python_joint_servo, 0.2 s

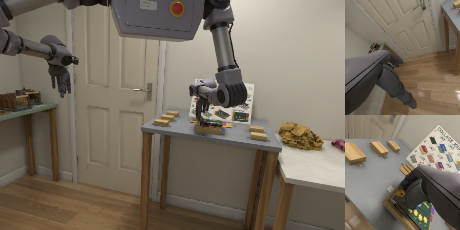R joints -21 12 113 -2 -57 24, 366 -347 81, 0 1 -100, 97 -25 0, 17, tips 16 29 124, 22 60 125, 5 61 124, -12 43 55, -28 40 51. L joints -49 55 142 4 -55 53, 291 343 216, 0 0 -100, -100 0 0, 96, tips 15 12 123, 26 -105 124, 5 -106 125, -16 -106 122, -40 -102 103. Torso joints 757. Base. Camera -815 146 400, 93 -26 -24, -26 -96 7
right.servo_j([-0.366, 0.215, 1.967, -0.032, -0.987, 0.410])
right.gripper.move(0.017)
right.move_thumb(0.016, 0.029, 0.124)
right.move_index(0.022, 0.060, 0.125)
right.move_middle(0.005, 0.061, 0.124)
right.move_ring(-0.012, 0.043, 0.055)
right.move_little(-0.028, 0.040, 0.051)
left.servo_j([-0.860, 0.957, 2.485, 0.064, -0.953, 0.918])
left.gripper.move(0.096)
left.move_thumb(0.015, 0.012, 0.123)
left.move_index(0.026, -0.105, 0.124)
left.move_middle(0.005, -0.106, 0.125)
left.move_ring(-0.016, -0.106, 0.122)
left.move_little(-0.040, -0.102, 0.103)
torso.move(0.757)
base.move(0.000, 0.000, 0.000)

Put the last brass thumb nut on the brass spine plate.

right.servo_j([-0.284, 0.043, 1.877, -0.435, -1.145, 0.869])
right.gripper.move(0.002)
right.move_thumb(0.017, 0.046, 0.119)
right.move_index(0.021, 0.051, 0.122)
right.move_middle(0.005, 0.055, 0.122)
right.move_ring(-0.012, 0.042, 0.056)
right.move_little(-0.027, 0.040, 0.051)
left.servo_j([-0.844, 0.928, 2.488, 0.079, -0.966, 0.882])
